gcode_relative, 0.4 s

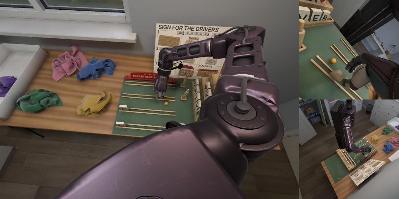R 347 -255 88, 15 9 -98, -79 60 -7, 25, tips 12 21 104, 20 58 105, 5 58 105, -8 34 55, -18 33 50. Base. Head -32 64. Camera 103 -36 655, 37 -23 -90, -53 -85 0

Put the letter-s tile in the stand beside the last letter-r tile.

G91 G1 X-0.9 Y-0.6 Z-2.1 A0.0 B0.0 C0.0 S25.1
